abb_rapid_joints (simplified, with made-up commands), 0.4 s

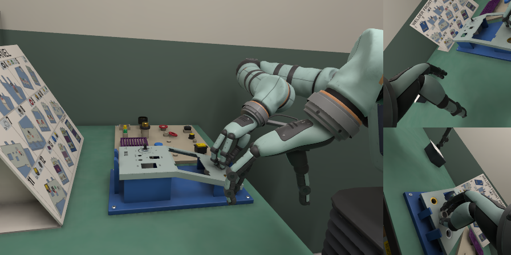R joints 90 74 -67 142 61 -79 90, 497 -106 43, 29 3 -96, 81 52 26, 12, tips 10 28 103, 22 51 105, 4 54 105. L joints 120 76 -83 132 97 -87 105, 503 133 103, 0 0 -100, -99 15 0, 81, tips 13 10 103, 17 -88 105, 3 -88 105. Torso joints 103. Base. Camera 661 447 294, -15 -94 -29, -99 13 7
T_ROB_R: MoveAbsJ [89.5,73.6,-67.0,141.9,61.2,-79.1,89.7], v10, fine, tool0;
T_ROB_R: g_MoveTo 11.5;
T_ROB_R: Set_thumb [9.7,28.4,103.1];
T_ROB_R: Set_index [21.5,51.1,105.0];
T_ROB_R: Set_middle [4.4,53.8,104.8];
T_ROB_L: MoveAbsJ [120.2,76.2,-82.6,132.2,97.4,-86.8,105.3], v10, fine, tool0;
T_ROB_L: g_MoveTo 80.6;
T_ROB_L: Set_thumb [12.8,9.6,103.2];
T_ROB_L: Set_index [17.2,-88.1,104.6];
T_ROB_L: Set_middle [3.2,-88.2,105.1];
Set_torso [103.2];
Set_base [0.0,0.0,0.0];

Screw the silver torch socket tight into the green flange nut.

T_ROB_R: MoveAbsJ [89.6,73.6,-67.0,141.9,61.4,-79.4,90.1], v10, fine, tool0;
T_ROB_R: g_MoveTo 20.7;
T_ROB_R: Set_thumb [9.5,23.6,103.3];
T_ROB_R: Set_index [22.1,54.6,104.9];
T_ROB_R: Set_middle [4.4,58.8,105.0];
T_ROB_L: Set_thumb [12.6,10.4,103.1];
T_ROB_L: Set_index [17.3,-88.1,104.6];
T_ROB_L: Set_middle [3.3,-88.3,104.9];
